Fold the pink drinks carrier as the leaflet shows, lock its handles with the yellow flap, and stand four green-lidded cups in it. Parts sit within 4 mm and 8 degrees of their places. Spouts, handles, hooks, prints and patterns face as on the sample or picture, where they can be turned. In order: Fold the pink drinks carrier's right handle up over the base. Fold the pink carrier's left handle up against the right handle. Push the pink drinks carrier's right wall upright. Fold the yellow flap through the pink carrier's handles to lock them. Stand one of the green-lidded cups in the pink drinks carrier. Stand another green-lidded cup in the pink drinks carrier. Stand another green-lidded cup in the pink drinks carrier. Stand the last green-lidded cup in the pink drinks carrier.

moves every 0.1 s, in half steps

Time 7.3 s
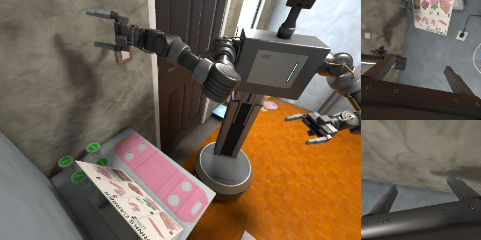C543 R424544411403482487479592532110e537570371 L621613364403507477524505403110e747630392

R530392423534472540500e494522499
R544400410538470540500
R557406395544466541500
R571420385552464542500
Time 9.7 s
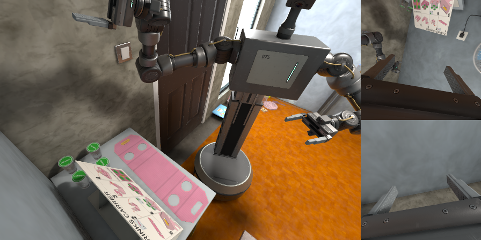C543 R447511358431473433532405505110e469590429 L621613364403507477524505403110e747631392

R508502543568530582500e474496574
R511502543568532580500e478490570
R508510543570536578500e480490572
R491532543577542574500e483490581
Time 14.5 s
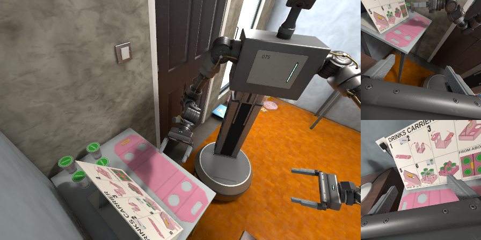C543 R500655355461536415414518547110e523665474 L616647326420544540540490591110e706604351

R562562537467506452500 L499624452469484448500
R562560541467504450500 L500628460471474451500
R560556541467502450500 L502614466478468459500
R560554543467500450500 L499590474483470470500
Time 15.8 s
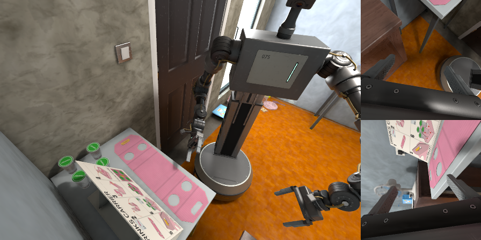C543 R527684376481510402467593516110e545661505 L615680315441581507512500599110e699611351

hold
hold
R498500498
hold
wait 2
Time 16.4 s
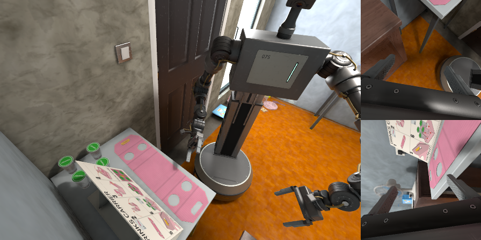C543 R527684376481510402467593516110e545661505 L615680315441581507512500599110e699611351

B500500498
B502500490
B503500476
R498500502 L496500500 B505500461
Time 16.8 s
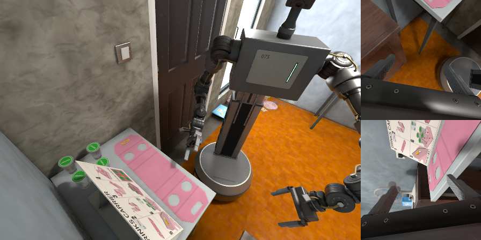C543 R524684378478510403467593517110e546661507 L611680314441581509515500599110e695611349

L494500499 B506500449
B508500439
R498500502 L496500500 B509499432
B510499427
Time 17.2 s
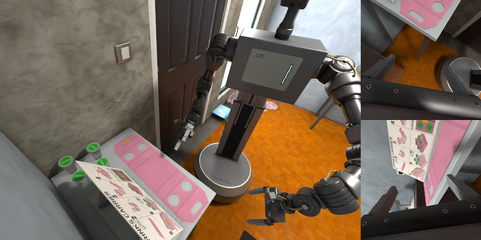C543 R509684394462510408471593522110e553661517 L583680316444581519532500595110e672611335

B510499423
L500500502 B510499425
B510499426
B509499431
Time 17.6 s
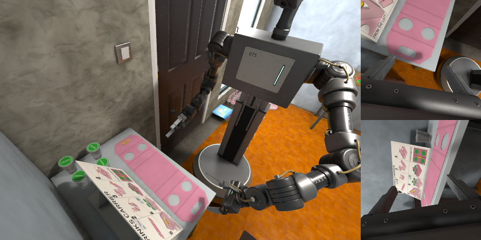C543 R492684421440510420477593529110e564661528 L544680327451581532554500584110e639611323

B508500439
B507500448
L502500498 B506500458
R500500498 L502500498 B504500472
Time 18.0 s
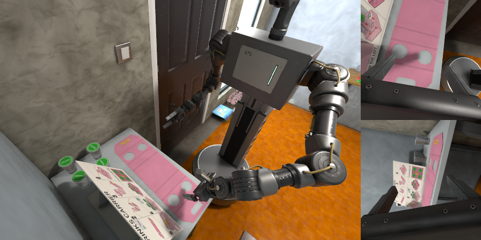C543 R486684437429510430482593532110e573661533 L524680337456581539566500575110e615611320

B502500486
R502498496 L504498498
hold
hold
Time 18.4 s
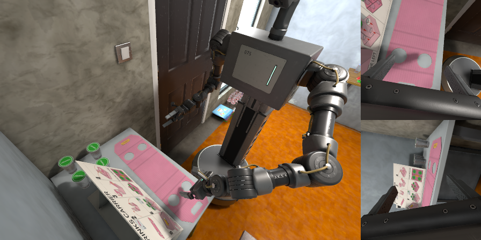C543 R486684439428510431482593532110e575661534 L522680338456581540567500574110e612611319

hold
hold
L500500500
hold
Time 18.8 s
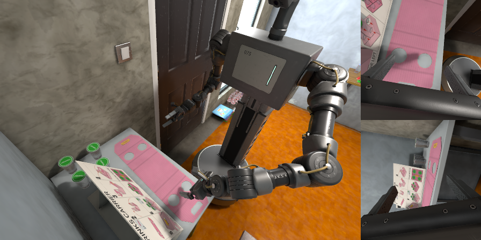C543 R486684438428510431482593532110e575661534 L522680338456581540567500574110e612611319

hold
hold
R498502500498500500485 L498502500500500500490
R491516493492500495500 L492516501
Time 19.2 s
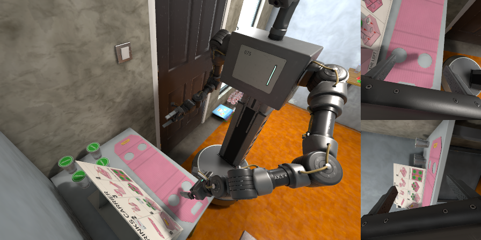C543 R485684438428509431483594531110e575661534 L522681338456581540567500574100e612611320

R484534484487498491462 L483530504500500500480
R476548477479498488500 L475544505
R471556473475498485461 L469552505500498500486
R471560471475498485500 L467556507
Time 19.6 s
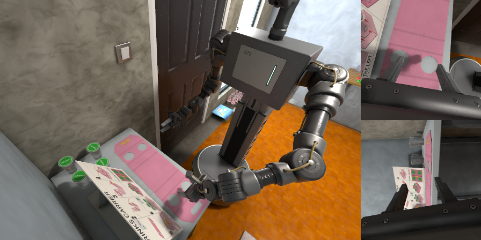C543 R481694434430506429490598518060e570665527 L517689339456581540567500575072e605614325

R471558473475498485474 L471554507498500500490
R474550477477498486500 L473548505498500500500
R480540482483498488500 L478538502
R489524491491498493500 L488520501
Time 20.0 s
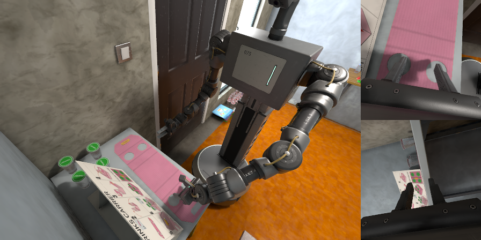C543 R475705428432501427500600501034e563669517 L511700340456581539567500575062e594617334

hold
R502498500 L502500500
hold
hold
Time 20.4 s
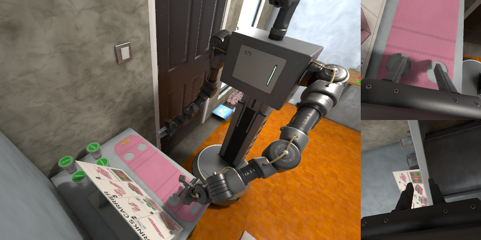C543 R475705428432501427501600500034e563669516 L511700340456581539567500575062e594617335

hold
L500504500500500500495
L500510500500500500488
L500514500
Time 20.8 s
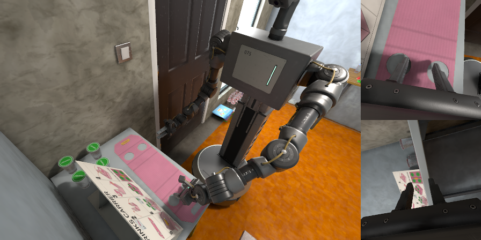C543 R475705428432501427501600500034e563669516 L511701340456581539567500575053e593617336

L500514500
L500512498
L500508500
L500504500
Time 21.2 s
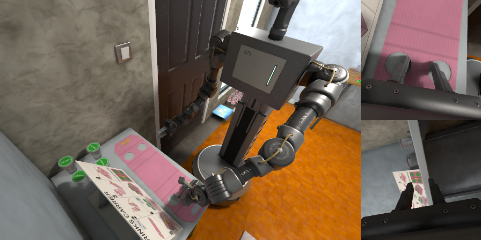C543 R475705429432501427501600500034e563669516 L511703340456581539567500575050e591618338

hold
hold
L500504500500500500484
hold
hold
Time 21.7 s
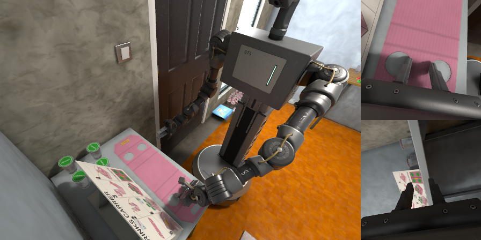C543 R475705429432501427501600500034e563669516 L511703339456581539567500575038e591618338

hold
hold
L502500502
R498500500 L504496502
L510494501
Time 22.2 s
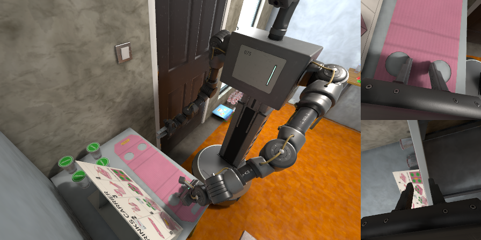C543 R475705429432501427501600500034e563669516 L511703340456581539566500575038e592618337

L520492500
R500500500 L540496502500498500500
L558498504
R500498498500500502500 L566498503502498500500
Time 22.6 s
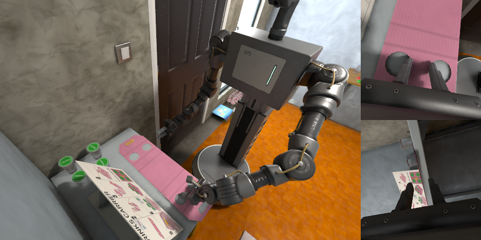C543 R475705429432501427501600500034e562669516 L519703340456581538566500575038e605621329

R498498498 L568498505502498500500
L566500507500496500500
L560500506
L542502504502498500500
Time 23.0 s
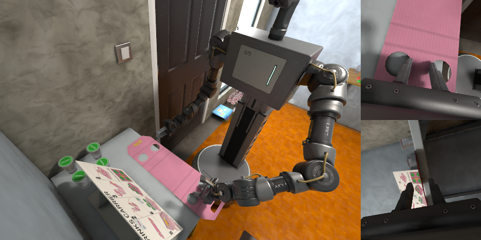C543 R475705428432500427500600500034e562669516 L533702341455581537564500577038e622625323

R500498500 L522504502
L508506501
L504506500
hold
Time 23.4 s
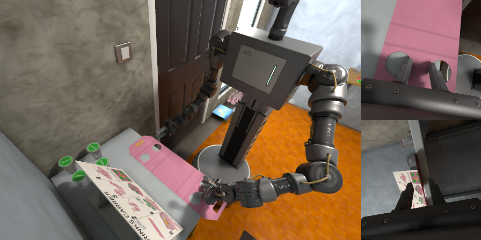C543 R474705428432500427500600500034e562669516 L536703342454581538563500577038e625626322

R500500500
hold
hold
R486498484500500500497
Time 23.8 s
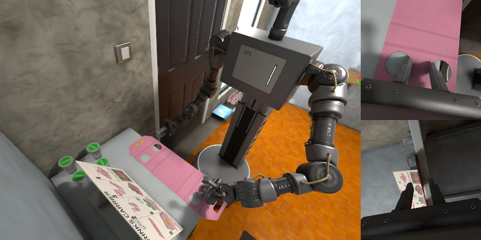C543 R474705428432500427500600500034e562669516 L536703342454581538563500577038e626626322

R471498469500500500495
R464500458
R464500456
R473500467500500500495
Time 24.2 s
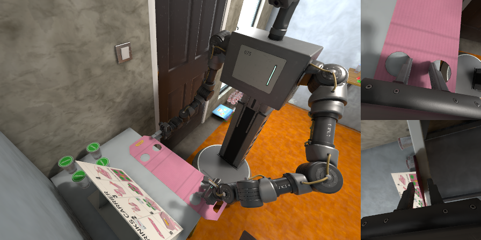C543 R467705420432500427500600500029e556670508 L536703341454581538563500577038e626626322

R486500482
R495500493500500500495
hold
R500500500500500500495
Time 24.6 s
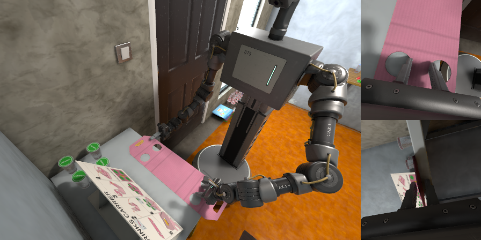C543 R465705418432500427500600500014e554671506 L536703341454581538563500577038e626626322

hold
R500500500500500500496
hold
R500498502500500500497
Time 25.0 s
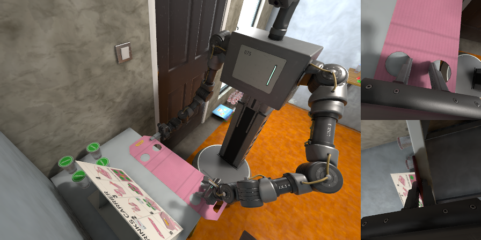C543 R465705418432500427500600500010e554671506 L536703342454581538563500577038e626626322

hold
R500500500500500500497
R502500500
R502492500506500505500
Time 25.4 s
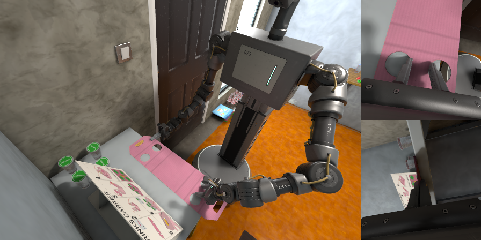C543 R466705418432500427499600500001e554671506 L536703341454581538564500577038e626626322

R502482498511500511500 L500500502
R502466496518500522500
R505454494523500531500
R511442491530500537500
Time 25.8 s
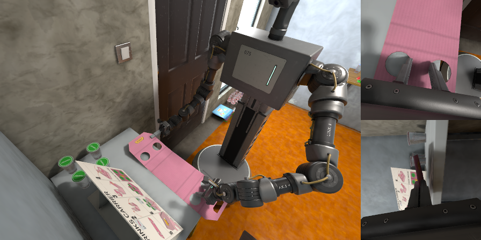C543 R466697417432499427482597515001e554670509 L536703341455581537563500577038e626626322

R515438488532500542500
R522436482534500544500e495494524
R529438477534500542500e494496519
R535440472532500542500
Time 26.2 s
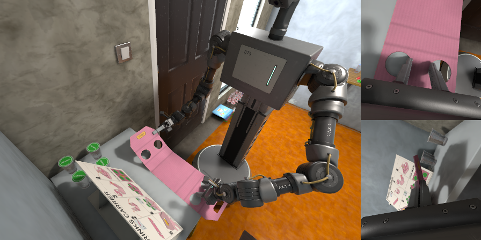C543 R471683414432496426454580538001e553669515 L537703341455581537563500577038e626626322

R542442466532500542500
R551446457532500542500
R560452450532500542500
R564464446530500539500
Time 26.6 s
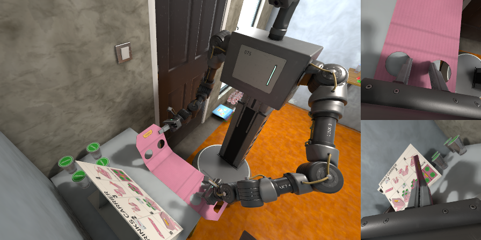C543 R482672405434494425434552554001e555669514 L537703341455581537563500577038e626626322

R566474445528500535500
R568486443525500531500
R568496445521498528500
R564510446519498526500
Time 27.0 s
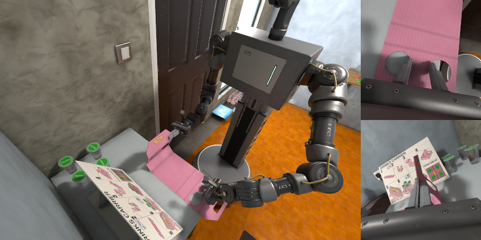C543 R496670394436493424425524561001e561671507 L537703341454581537563500577038e626626322

R560520450518500522500
R555530456516500518500
R549536459512500515500
R542546466511500513500
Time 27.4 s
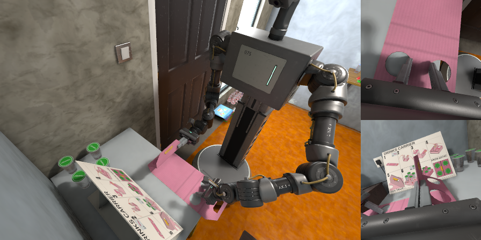C543 R506675385436493423423508563001e567671499 L536703341455581537563500577038e625626322

R533550471509500509500 L500500502500500500500
R524554478507500507500
R518554484506500505500
R511548489504500504500
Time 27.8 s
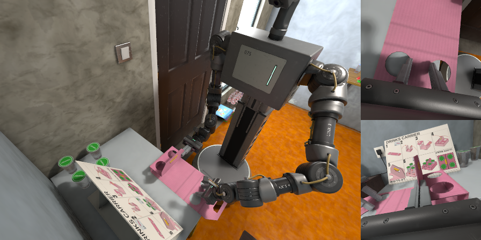C543 R512687380437492422422499563001e570671493 L536703342455581538563499578038e625626322

R507542495504500502500
R502538496504500500500
R500536498504502500500 L500502500
R498532500
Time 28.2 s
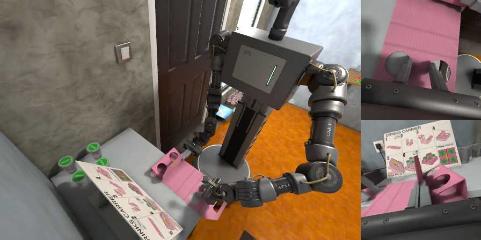C543 R513694380438492422422496563001e569671490 L536703342455581538563499578038e625626322

R498528502502500500500
R498522502502500500500
R498516500
R498512500
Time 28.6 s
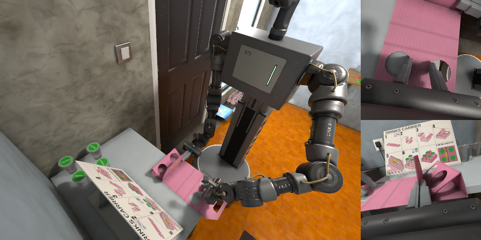C543 R513698380438491422422495563001e569671488 L536703342454581537563500578038e625626322

hold
hold
L500504500500500500519
hold
hold
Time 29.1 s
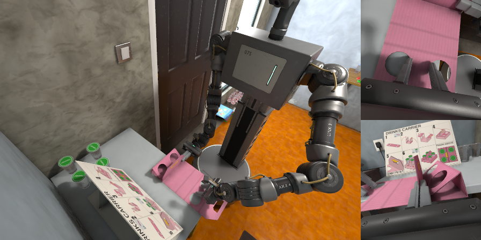C543 R513698380438491422422495563001e569671488 L536703342454581537563501578038e626626322

hold
L498500500
hold
L500498500502500500500
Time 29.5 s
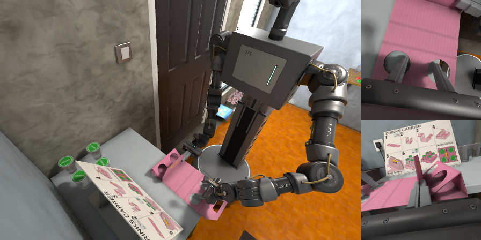C543 R513698380438490422422495563001e569671488 L537703342454581537563500578057e626626322

L510482499508494501500
L522466500518486502497
L534460506532478503500
L541462514542472506500e583514493
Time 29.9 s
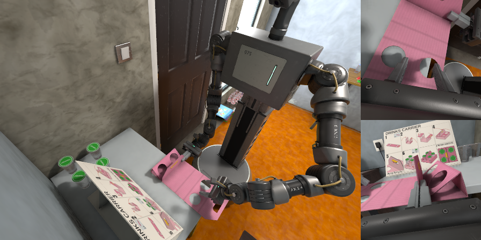C543 R513698380438490422422495563001e569671488 L541698343449575542556491583056e635627320

L541470516546466507496e592522504
L536480518548466507495e587530515
L532488518548466507500
L528492517548466507497
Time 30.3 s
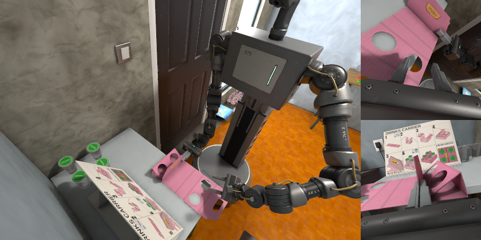C543 R513698380438490422422495563001e569671488 L550692347433554550533461586045e653632323

L528496517548466507500
L529498515547466509500
L527500513547466509500
L527502515548466507495
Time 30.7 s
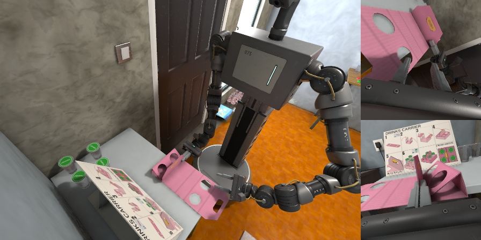C543 R513698380438490422422495563001e569671488 L556692350420535548517437576046e668641331

L527506513546464507500
L527506511546464507497
L527508509548466507500
L526512505548466507500
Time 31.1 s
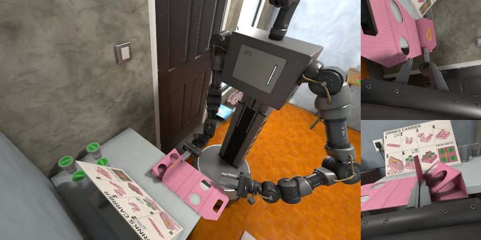C543 R513698380438490422422495563001e569671488 L562692352408517534504415552038e680649345

L526518503546466507500
L526522499546466507497
L525532493546466507500
L524540486544466507500
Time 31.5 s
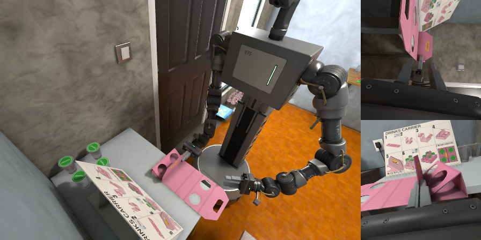C543 R513698380438490422422495563001e569671488 L569698352401503511499401517035e687656362

L516542484536472504500
L510538483528480503500
L503524488514488501500
L500510496504496500500
